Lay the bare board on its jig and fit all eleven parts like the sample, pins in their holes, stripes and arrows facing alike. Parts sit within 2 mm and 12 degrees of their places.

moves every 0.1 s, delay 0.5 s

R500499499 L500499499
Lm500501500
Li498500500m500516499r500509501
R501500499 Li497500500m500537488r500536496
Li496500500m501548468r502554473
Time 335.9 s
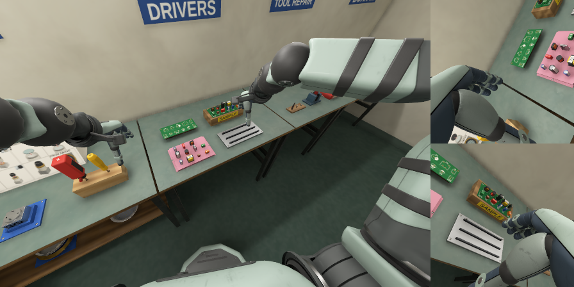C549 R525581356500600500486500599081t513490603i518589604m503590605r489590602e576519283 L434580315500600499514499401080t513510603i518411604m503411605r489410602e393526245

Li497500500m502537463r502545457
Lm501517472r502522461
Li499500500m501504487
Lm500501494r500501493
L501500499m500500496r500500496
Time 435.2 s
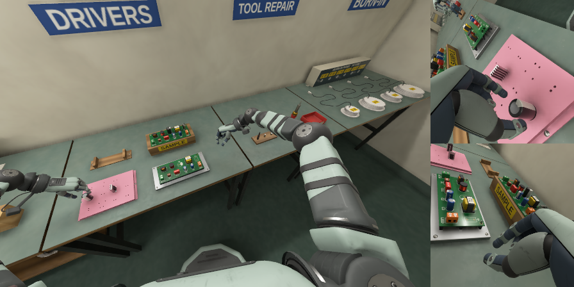C549 R505636370475590465407488535004t513527604i513551606m506537562r491534555e564572315 L360648309501600500408500462024t513486605i513435606m505464562r492466555e378565257

hold
hold
L501504499501501501500t500496500i500505500
L501510500t500495500i500507500
L502511500500501500500t500494500i500507500
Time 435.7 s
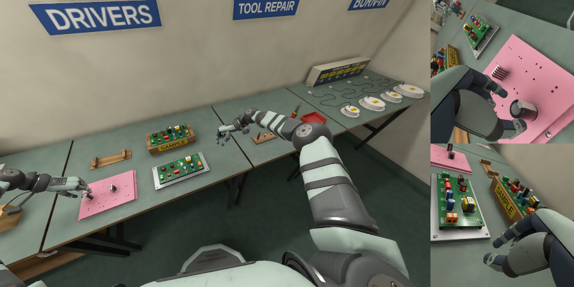C549 R505636370475590465407488535004t513527604i513551606m506537562r491534555e564572315 L361648309500600499408500462024t513486605i513435606m505464562r492466555e378565257

L502509499t500495500i500508500
Lt500495500i500508500
L501500498t499495500i500508500
Lt499498499i500505498
Lt500493498i501509497m500500499r500500499
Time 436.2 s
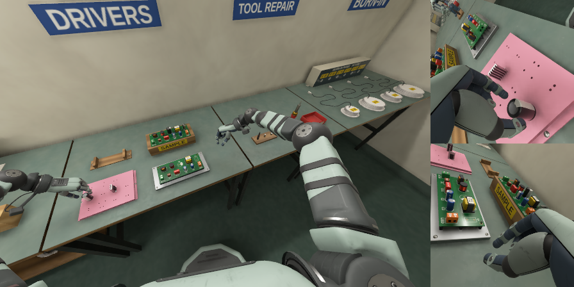C549 R505636370475590465407488535004t513527604i513551606m506537562r491534555e564572315 L361650310500600500407500462019t513483605i513439606m505464562r492466555e378566258

Lt501489497i502512496m500500497r500500497
Lt502486496i502512496
L502497499m500500497
L502495499t501488497m500500497r500500498
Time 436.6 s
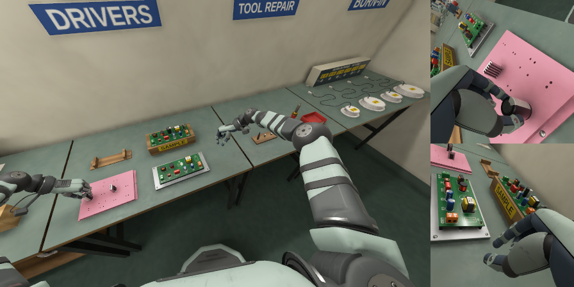C549 R505636370475590465407488535004t513527604i513551606m506537562r491534555e564572315 L361653309500600500407500463012t513479605i513445607m505464562r492466555e378569258

L502492499r500500498
L502488499m500500497r500500498
L507478502500498500500
L516471506500493500500m500500497r500500498
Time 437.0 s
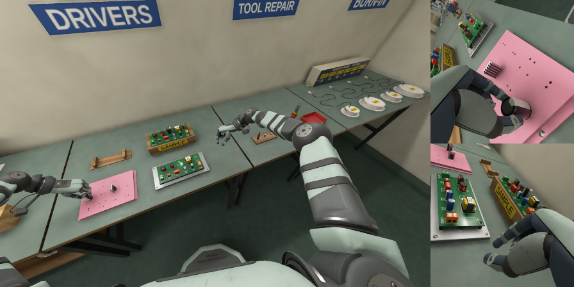C549 R505636370475590465407488535004t513527604i513551606m506537562r491534555e564572315 L361653309500600500407500463011t513479604i513447606m505464560r492466553e378569258

L534475514500484500500
L550485521500476500500e514457500
L558493524500472500500m500499498r500499498
L560496524500471500500
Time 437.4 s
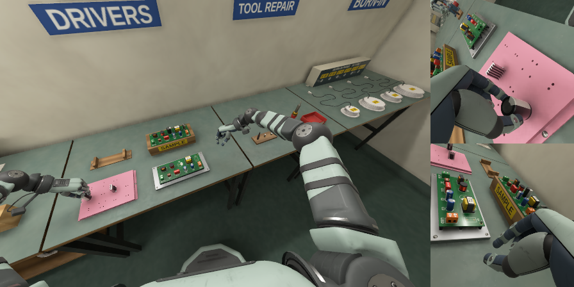C549 R505636370475590465407488535004t513527604i513551606m506537562r491534555e564572315 L361650309500600500407500463011t513479604i513447606m505463557r492466551e378567258

L560498525500471500500
L560498526501471500500
L561497526501470500500r500499499
L561497526501470499500
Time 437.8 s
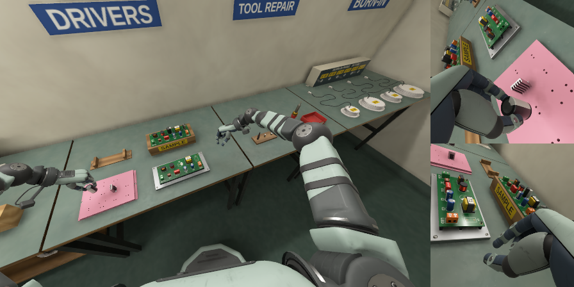C549 R505636370475590465407488535004t513527604i513551606m506537562r491534555e564572315 L373642315500600500417500444011t513479604i513447606m505463554r492466549e382550258

L560497526500471499500
L560497526500471499500
L561497526500471500500
L561498525501470500500e566499541
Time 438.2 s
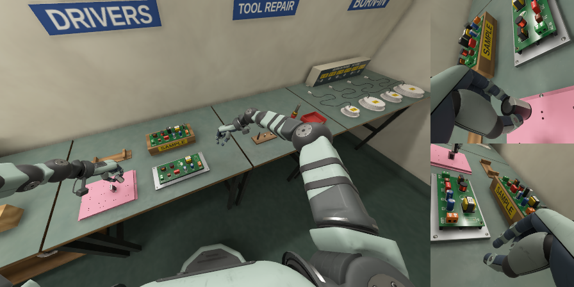C549 R505636370475590465407488535004t513527604i513551606m506537562r491534555e564572315 L398641326500600499447499415011t513479604i513447606m505462553r492465547e390539261

L560499526501470500500
L556502524500472499500
L542512517500479499500
L523520509501487500500
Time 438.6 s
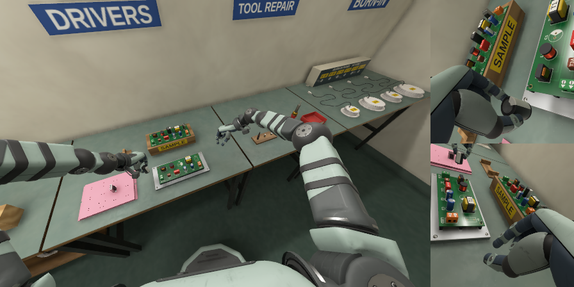C549 R505636370475590465407488535004t513527604i513551606m506537562r491534555e564572315 L423640337500600499487499401011t513479604i513447606m505462553r492464546e405534274

L508516503501494500500
L501507500
hold
hold
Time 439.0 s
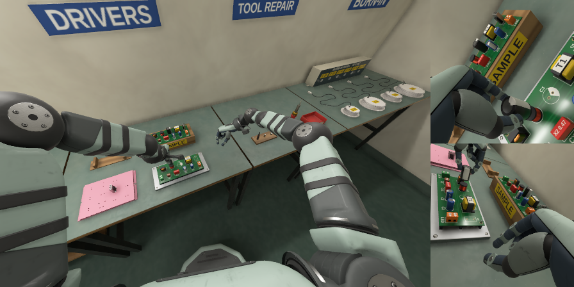C549 R505636369475590465407488535004t513527604i513551606m506537562r491534555e563572315 L447640348500600499528499404011t513479604i513447606m505462553r492464546e433535288

hold
hold
hold
L498499499
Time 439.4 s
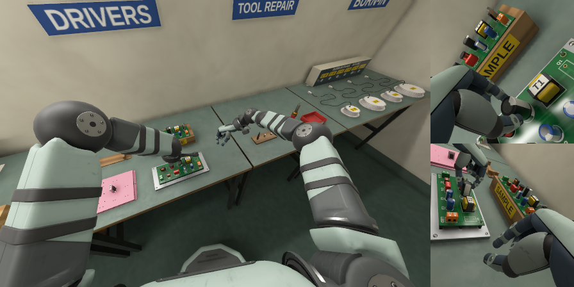C549 R505636369475590465407488535004t513527604i513551606m506537562r491534555e563572314 L454647350500600500539500408011t513479604i513447606m505462553r492464546e442542293

L497499499
hold
L498500498
hold
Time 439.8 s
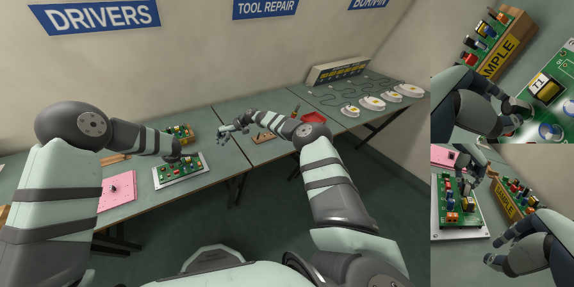C549 R505636369475590465407488535004t513527604i513551606m506537562r491534555e563572315 L453647350500600500539500408011t513479604i513447606m505462553r492464546e442542293

hold
L500499499
L500500499
L500502500500499500500
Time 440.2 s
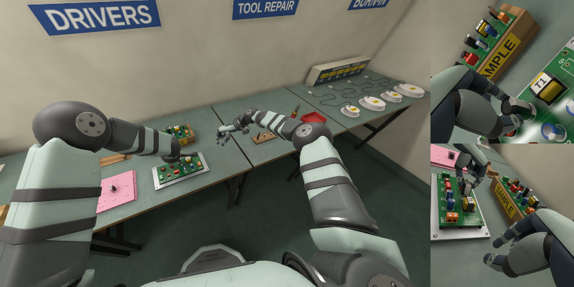C549 R505636369475590465407488535004t513527604i513551606m506537562r491534555e563572315 L453647350500600500539500408011t513479604i513447606m505462553r492464546e441542293

L500503500
L499502499
L499502499
L499503499
L500502499
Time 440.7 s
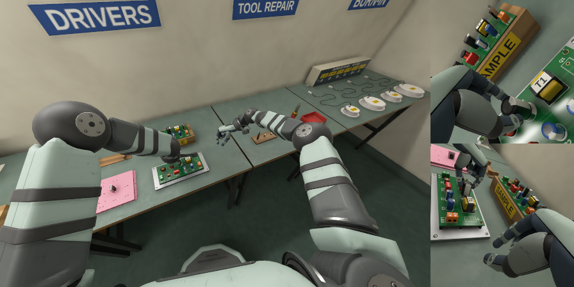C549 R505636369475590465407488535004t513527604i513551606m506537562r491534555e563572315 L453647350500600500539500408011t513479604i513447606m505462553r492464546e441542293

hold
hold
hold
hold
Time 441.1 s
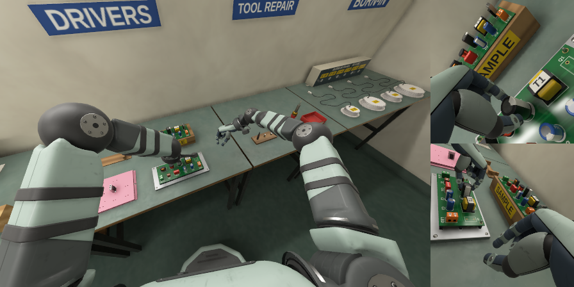C549 R505636369475590465407488535004t513527604i513551606m506537562r491534555e563572315 L452648350500600500540500408011t513479604i513447606m505462553r492464546e441543294

L499501499t500493498i501508498
L499503499t500498500i500502500
Lt500501500i500499500
hold
Lt500501500i500499500
hold
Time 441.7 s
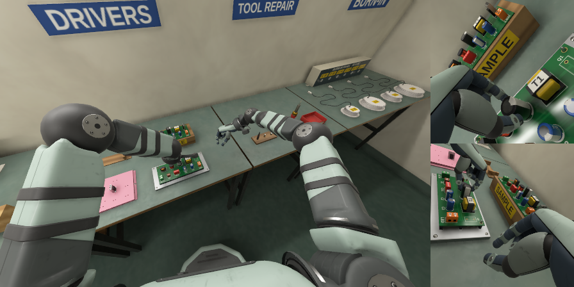C549 R505636369475590465407488535004t513527604i513551606m506537562r491534555e563572315 L453649350500600500540500408011t513479604i513447606m505462553r492464546e442544294

L500498499t500504500i500496500
L499495498500501500500t500507500i500491500m500501504r500501503
L493486496500508500500i500491499r500502505
L486479493500517500500t500504500m500500505r500502507
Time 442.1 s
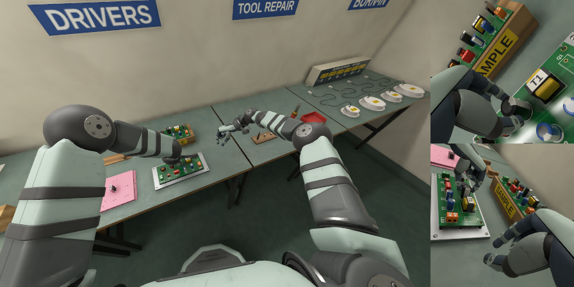C549 R505636369475590465407488535004t513527604i513551606m506537562r491534555e563572315 L452650351500600500540500408014t513481604i513445606m505462553r492464546e442544294

L475482488500529500500t500501500m500500505
L468491484500539500500t500499500m500500505r500500504
L463497483501545500500m500500504
L462499483501548500500
L463499482501549500500r500500501
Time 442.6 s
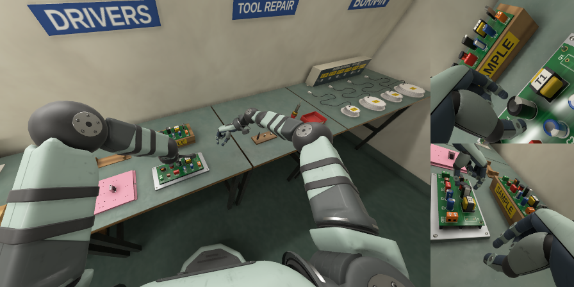C549 R505636369475590464407488535004t513527604i513551606m506537562r491534555e563572314 L451646350500600500532500405024t513487604i513437605m505463556r492466550e439542293

L464499482500549500500
L464499482500548501500
L464500482500548501500
L465500482500548500500
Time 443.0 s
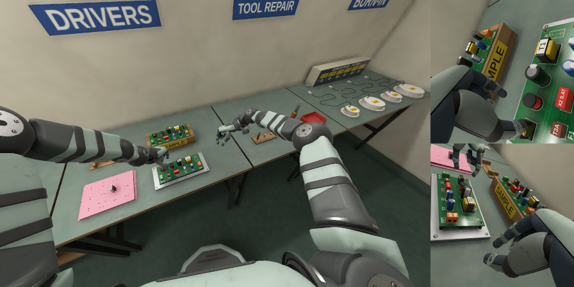C549 R505636369475590465407488535004t513527604i513551606m506537562r491534555e564572315 L438643344500600500477500403024t513486604i513435605m505463561r492466555e419536284

L465500481500548500500
L465500481500548501500
L465500481499548501500
L465500481499548501500
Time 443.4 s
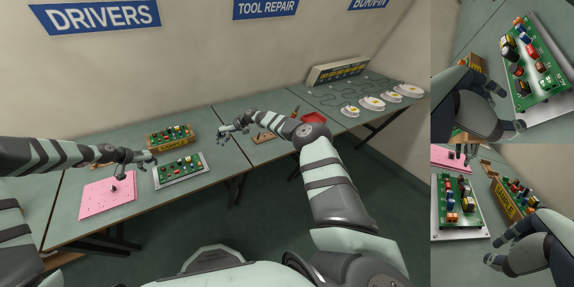C549 R505636369475590465407488535004t513527604i513551606m506537562r491534555e564572315 L423643337500600500420500440024t513486604i513435605m505463562r492466555e403541278

L465500481499548501500
L465500481500547501500e502528509
L466500481500547500500e504523508
L470505483499542500500e507522509
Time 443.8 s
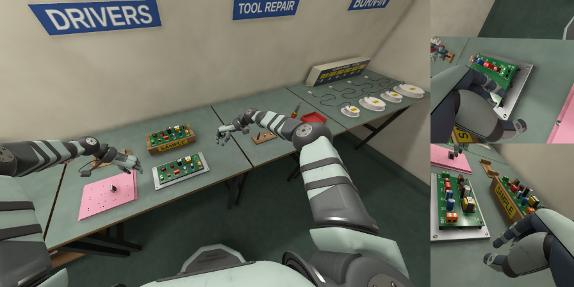C549 R505636369475590465407488535004t513527604i513551606m506537562r491534555e564572315 L408643330500600501400500505024t513486604i513435605m505463562r492466555e400551280

L475512486499536501500e508523509
L485514491500522501500e505520506
L495512495
L500507498500501500500
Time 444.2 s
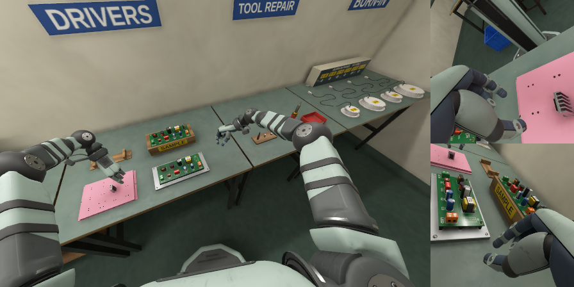C549 R505636369475590465407488535004t513527604i513551606m506537562r491534555e564572315 L392643323500600501426500568024t513486604i513435605m505463562r492466555e399563284

L502502498
hold
hold
hold
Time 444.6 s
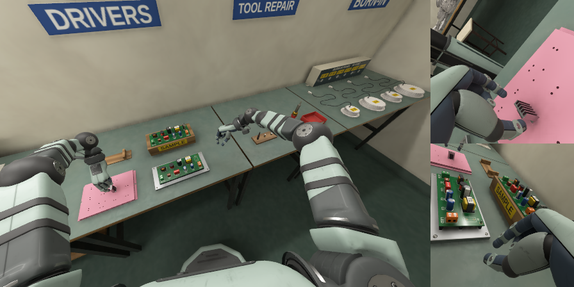C549 R505636369475590465407488535004t513527604i513551606m506537562r491534555e564572314 L383648318500600500462500592024t513486604i513435605m505463562r492466555e401571287

hold
hold
L503499498
hold
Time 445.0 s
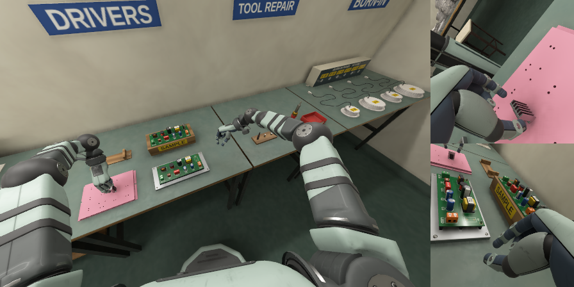C549 R505636369475590465407488535004t513527604i513551606m506537562r491534555e564572315 L383649318500600500462500592024t513486604i513435605m505463562r492466555e401573287

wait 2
L501504498t500498500i500502500
L500509498500501500500t500495500i500504500
L500510498
L501508499t500495500i500504500
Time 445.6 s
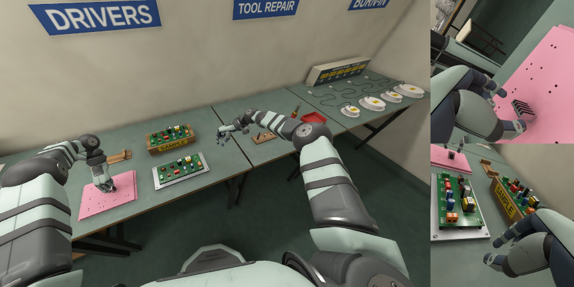C549 R505636369475590465407488535004t513527604i513551606m506537562r491534555e564572315 L383649318500600500461500592024t513486604i513435605m505463562r492466555e402573287

Lt500496500i500504500
Lt500496500i500504500
L501499498t500496500i500504500
Lt500496500i500504500
Lt500499500i500499500
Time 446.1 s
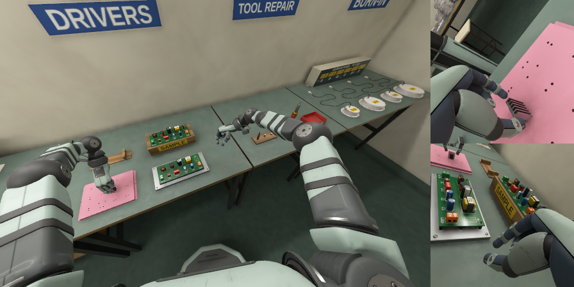C549 R505636369475590465407488535004t513527604i513551606m506537562r491534555e564572315 L383652318501600500462501593019t513483605i513438605m505463562r492466555e402575287

Lt500496499i500504499r500500499
L501497498t500491498i501508498m500500497r500500498
L501495498t501489497i502511497r500500497
L501492498
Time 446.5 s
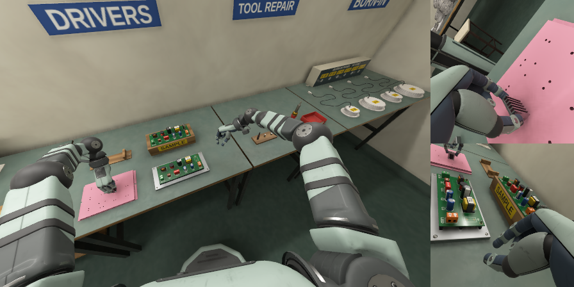C549 R505636369475590465407488535004t513527604i513551606m506537562r491534555e564572315 L383654319501600500462501593013t513478605i513442605m505463562r492466555e402576288

L501488498t501489497i501511497m500500497r500500498
L502476498500499501500r500500498
L506466500500495501500m500500497r500500498
L521466507501481500500m500500497r500500498
L536474514500465499500
L545485518500456499500m500500498r500500498
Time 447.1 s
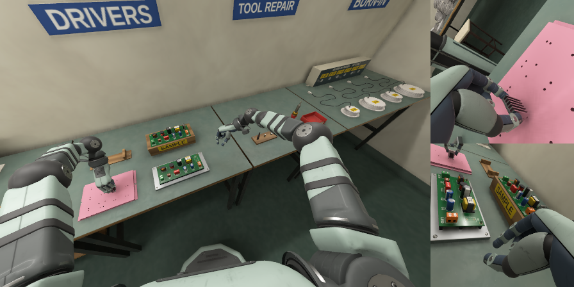C549 R505636369475590465407488535004t513527604i513551606m506537562r491534555e564572315 L383652318500600500462501593011t513477604i513443605m505463559r492466553e402575287

L548494520500453500500
L548498520500453500500m500499498r500499498
L548499520500453499500
L548499520501452499500
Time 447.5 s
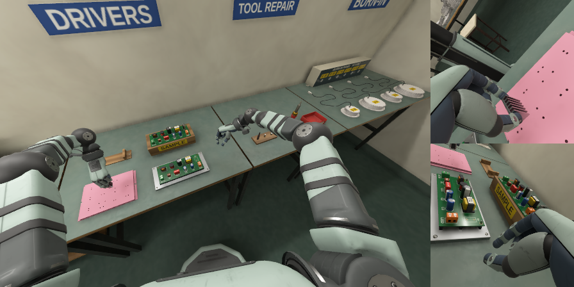C549 R505636369475590465407488535004t513527604i513551606m506537562r491534555e564572315 L386641320500600500452500587011t513477604i512443605m505463556r492466551e402565286

L549499521501452500500
L548498521500452500500r500499499
L548498521500452499500
L548499521501452499500
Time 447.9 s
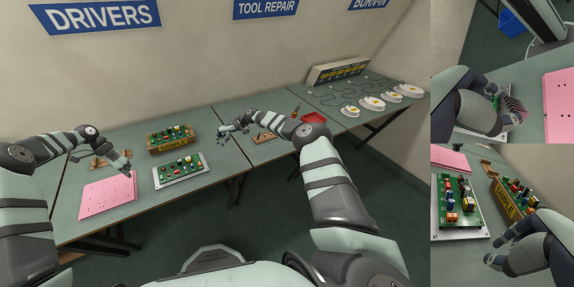C549 R505636369475590465407488535004t513527604i513551606m506537562r491534555e564572315 L406637328500600500408500540011t513477604i512443605m505463554r492466549e402554283

L548499521501452500500e525486506
L548499521501452500500
L548499521501452500500
L548499521501452500500
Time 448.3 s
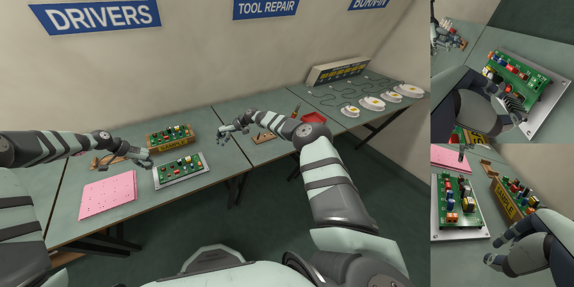C549 R505636369475590465407488535004t513527604i513551606m506537562r491534555e564572315 L426637337500600499404499472011t513477604i512443605m505462553r492465548e406543281

L548500521500452500500
L547504521500452500500
L544510519501455499500
L531521512501468499500e547538517
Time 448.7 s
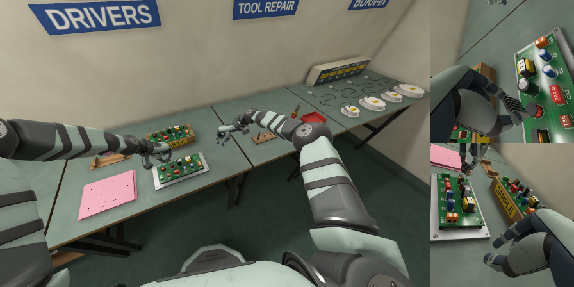C549 R505636369475590465407488535004t513527604i513551606m506537562r491534555e564572315 L446637346500600499444499417011t513477604i512443605m505462553r492464547e416535283

L515527505501483500500e520539516
L502520501500494500500
L498509500
hold
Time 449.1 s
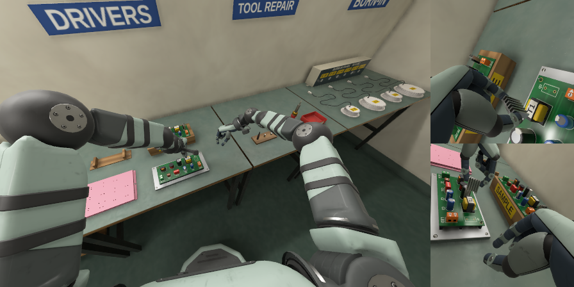C549 R505636369475590465407488535004t513527604i513551606m506537562r491534555e563572315 L465638355499600499509499400011t513477604i512443605m505462553r492464547e444536290

hold
hold
hold
hold
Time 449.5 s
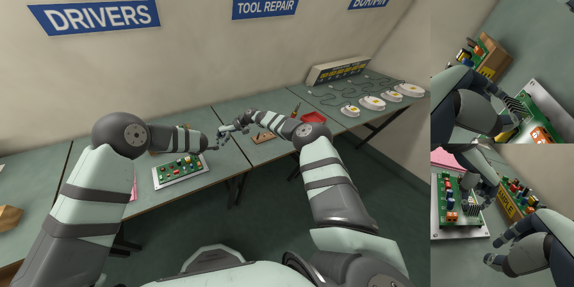C549 R505636369475590465407488535004t513527604i513551606m506537562r491534555e563572314 L474647358500600499539500408011t513477604i512443605m505462553r492464547e455550295

hold
L498499498
L497499498
L497499499
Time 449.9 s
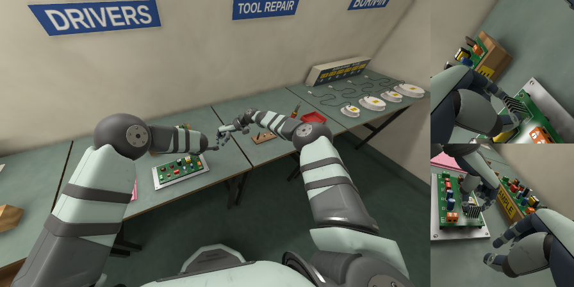C549 R505636369475590465407488535004t513527604i513551606m506537562r491534555e563572315 L474647359500600500539500408011t513477604i512443605m505462553r492464547e456550296

hold
hold
hold
hold
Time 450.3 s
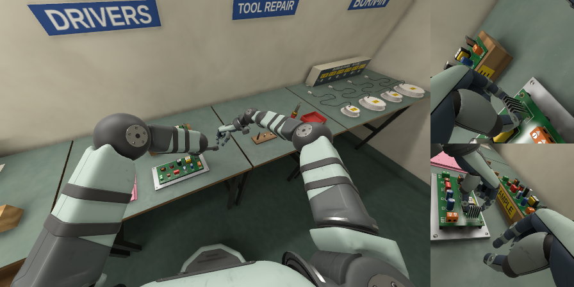C549 R505636369475590465407488535004t513527604i513551606m506537562r491534555e563572315 L473647359500600500539500408011t513477604i512443605m505462553r492464547e456550296

L500501498
L500502498
L500502498
L499502498
L499502498
L499502499
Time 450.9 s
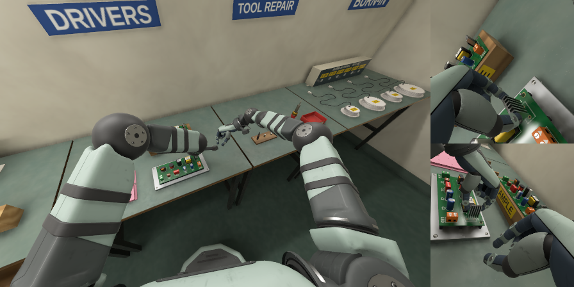C549 R505636369475590465407488535004t513527604i513551606m506537562r491534555e563572315 L473647359500600500539500408011t513477604i512443605m505462553r492464547e455550296

L499501499
hold
hold
Lt500490497i502510498
